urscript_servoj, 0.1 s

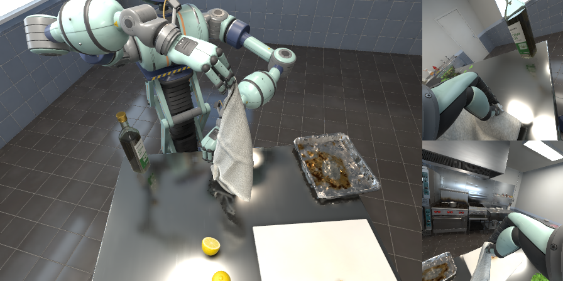R joints -47 145 69 81 112 -39 43, 661 -84 518, 21 52 -83, 93 16 34, 0, tips 16 39 125, 22 50 126, 6 48 126, -12 47 122. L joints 76 25 -89 100 76 -46 1, 501 -70 83, 2 -8 -100, -27 96 -8, 1, tips 15 -34 125, 22 -48 125, 4 -50 126, -13 -48 121. Torso joints 479. Camera 1081 -341 842, -62 30 -72, 48 87 -5
servoj([-0.8123, 2.5300, 1.2052, 1.4172, 1.9462, -0.6739, 0.7476]) # right
rq_move(255) # right
set_thumb([0.016, 0.039, 0.125]) # right
set_index([0.022, 0.050, 0.126]) # right
set_middle([0.006, 0.048, 0.126]) # right
set_ring([-0.012, 0.047, 0.122]) # right
servoj([1.3337, 0.4336, -1.5456, 1.7404, 1.3248, -0.8007, 0.0136]) # left
rq_move(254) # left
set_thumb([0.015, -0.034, 0.125]) # left
set_index([0.022, -0.048, 0.125]) # left
set_middle([0.004, -0.050, 0.126]) # left
set_ring([-0.013, -0.048, 0.121]) # left
set_torso([0.479])

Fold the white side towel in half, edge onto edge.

servoj([-0.8114, 2.5284, 1.2042, 1.4198, 1.9445, -0.6725, 0.7494]) # right
rq_move(254) # right
set_thumb([0.020, 0.074, 0.106]) # right
set_index([0.018, 0.030, 0.115]) # right
set_middle([0.006, 0.037, 0.119]) # right
servoj([1.3345, 0.5433, -1.5273, 1.8553, 1.2963, -0.7549, 0.0656]) # left
rq_move(255) # left
set_thumb([0.020, -0.070, 0.108]) # left
set_index([0.018, -0.029, 0.116]) # left
set_middle([0.005, -0.040, 0.120]) # left
set_ring([-0.013, -0.048, 0.122]) # left
